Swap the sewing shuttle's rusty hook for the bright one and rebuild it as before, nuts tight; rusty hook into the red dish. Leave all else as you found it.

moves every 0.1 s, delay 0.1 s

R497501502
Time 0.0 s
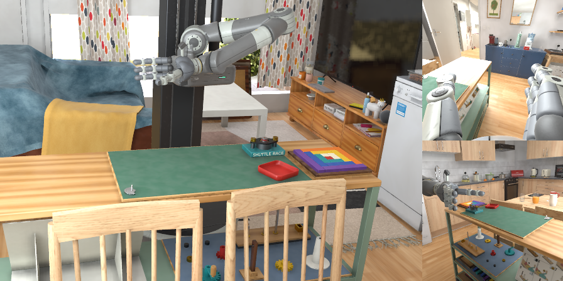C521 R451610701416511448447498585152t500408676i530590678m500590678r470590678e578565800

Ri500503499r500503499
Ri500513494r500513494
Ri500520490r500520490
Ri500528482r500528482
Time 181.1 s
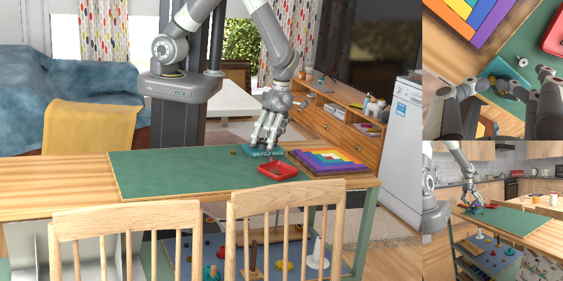C521 R565650665500600500447500415010t500482658i530598675m500515660r470602673e509516725

R499500500500453500500t500498500m500502500
R499500500500453499500i500507496r500506496
R499500501500453499500i500516490r500514491
R498500501500452500500i500518488r500515490
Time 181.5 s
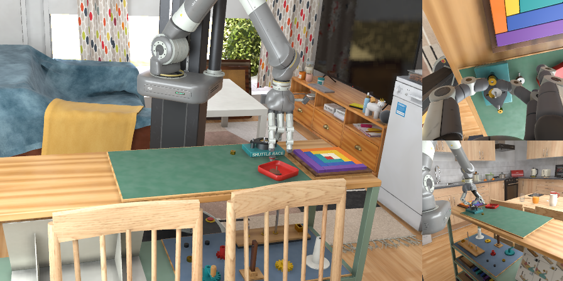C521 R565650665500600500514500401014t500480658i530601674m500518660r470605671e505515720

R499501501500452500500i500517488r500514490
R499501500500453500500i500512490
R499500500500453500500i500508493r500505495e511515483
R499500501500453500500i500505496r500505496
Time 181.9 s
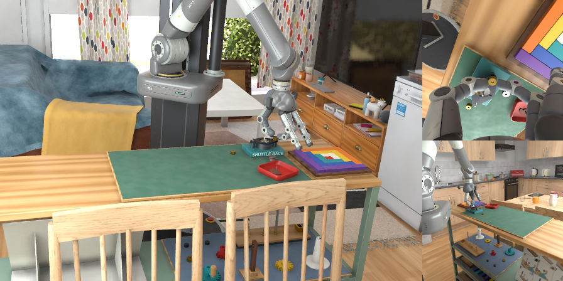C521 R566650665500600500571500429015t500480658i530619662m500518660r470620662e500515715

R499500502500453500500r500505496
R498501501500453500500r500503497
R498501501500453500500r500503497
R498500501500453500500r500502498
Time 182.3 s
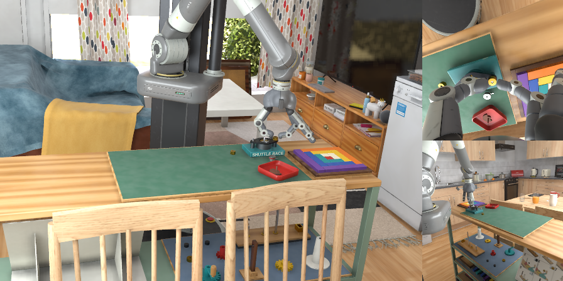C521 R566650665500600500600500495015t500480658i530625657m500518660r470623659e497515711

R498500501500452500500
R498500500500456500500t500504500m500496500
R499500500500473500500t500505500m500495500
R499500501500490500500
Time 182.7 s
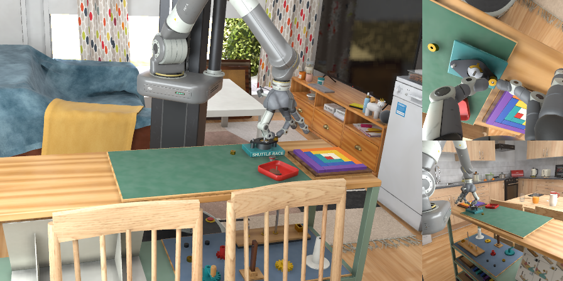C521 R565650665500600500576500565012t500481658i530624657m500517660r470625657e493516706

Rt500501500m500501500
R499501501500503500500t500501499i500499501m500497498r500498502
R499501501500522499500t500502498i500496504m500496497r500493506
R499501501500543499500i500493506m500495498
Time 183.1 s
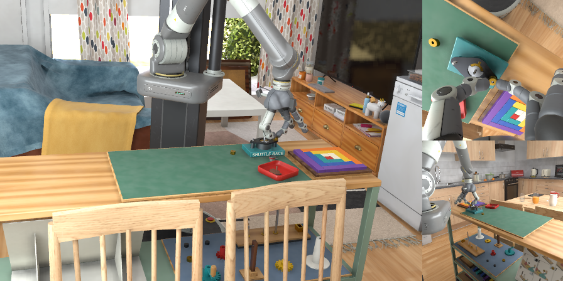C521 R565650665500600500574501567011t500482658i530624657m500516660r470625657e493516705

R499500500501552500500i500493506r500492506
R499500500501553500500i500494505r500492506e530513504
R498501500500554500500i500495504r500492506
R498500501499554500500r500492505
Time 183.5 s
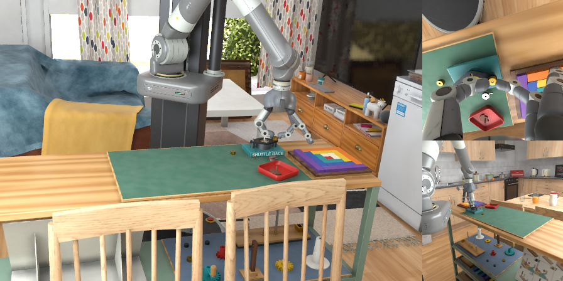C521 R566650665500600500600500491010t500482658i530617664m500515660r470614665e497515710

R498500500500553500500
R498501500500553500500
R498501500500553500500r500497502
R498501501500549499500
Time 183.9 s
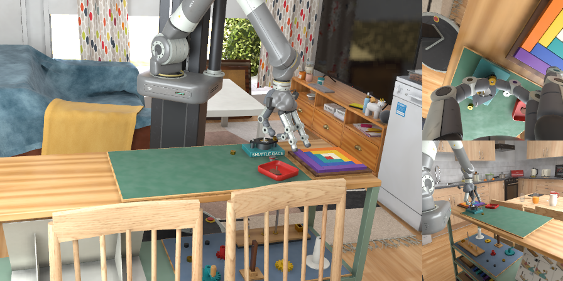C521 R565650665500600500568500427010t500482658i530614666m500515660r470608669e501515715

R498501501500531499500
hold
hold
hold
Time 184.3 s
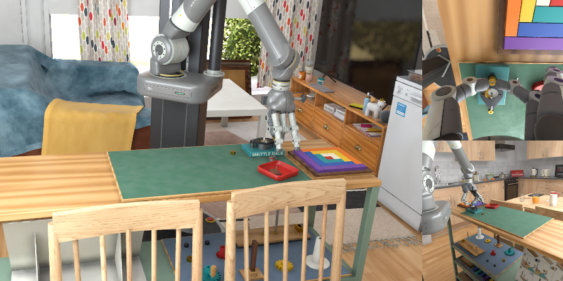C521 R565650665500600500527500404010t500482658i530614666m500515660r470605671e503515718

R498501500500500500500t500504498i500499501m500494497r500498501
R498501500500501500500i500497502m500493497r500495503
R498501500500502500500t500505497i500496503m500492496r500494503
R498501500500505500500i500496502r500494503
R498501501500521500500i500498501r500495502
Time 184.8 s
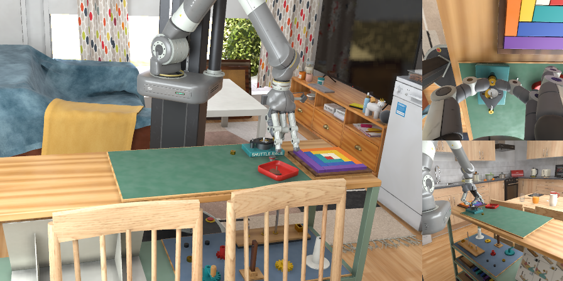C521 R565650665500600500526500403010t500482658i530610669m500515660r470602673e503515718

R498501501500539500500r500495502
R498501501500548500500i500495503
R498501501500546500500
R499501501500535500500
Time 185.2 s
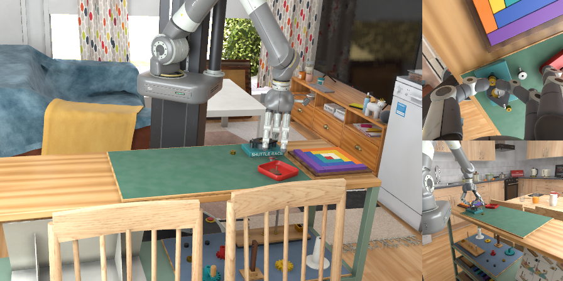C521 R565650665500600500475500403010t500482658i530607670m500515660r470596675e506515722

R499501501500522500500i500496502
R499501501500511500500
hold
Ri500497501m500492497
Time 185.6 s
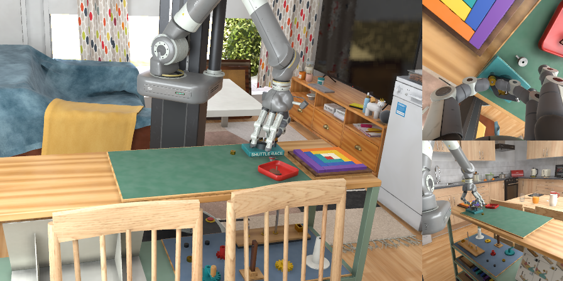C521 R565650665500600500441500419010t500482658i530601674m500515660r470595676e508516724

hold
Ri500497501
Ri500496502
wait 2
Rt500503499i500500499m500496499
R499501501500496499500t500499500i500502499m500499500
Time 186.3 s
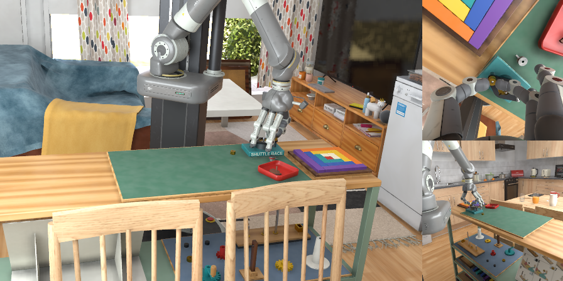C521 R565650665500600500441500419010t500482658i530596676m500515660r470595676e509516724

R499501501500478499500t500498500m500501500
R499501501500460500500m500502500e512514486
R500500500499453500500
R500500500500452500500
